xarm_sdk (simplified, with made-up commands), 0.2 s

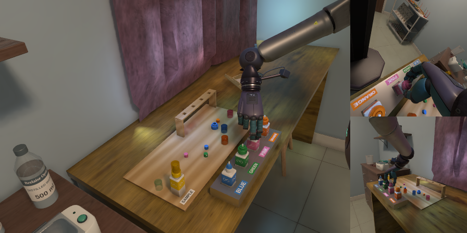R 401 -43 100, 0 1 -100, -44 90 1, 22, tips 10 27 124, 24 63 126, 7 65 126, -10 43 56, -22 42 51. Base. Camera 157 647 635, 54 -65 -54, -81 -59 -9
arm.set_servo_cartesian([401.2, -43.1, 100.4, 179.7, 0.1, -154.2])
arm.set_gripper_position(197)
arm.move_thumb(10.0, 27.0, 124.1)
arm.move_index(24.4, 63.4, 125.7)
arm.move_middle(6.6, 65.0, 126.0)
arm.move_ring(-10.1, 43.5, 56.1)
arm.move_little(-21.7, 41.5, 50.8)
base.move(0.0, 0.0, 0.0)

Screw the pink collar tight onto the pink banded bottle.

arm.set_servo_cartesian([405.0, -44.8, 122.8, 179.7, 0.0, -151.7])
arm.set_gripper_position(292)
arm.move_thumb(11.6, 19.9, 123.5)
arm.move_index(24.4, 72.0, 125.2)
arm.move_middle(6.7, 72.6, 125.5)
arm.move_ring(-10.1, 43.6, 57.6)
arm.move_little(-21.0, 40.5, 52.3)
base.move(0.1, -0.1, 0.0)
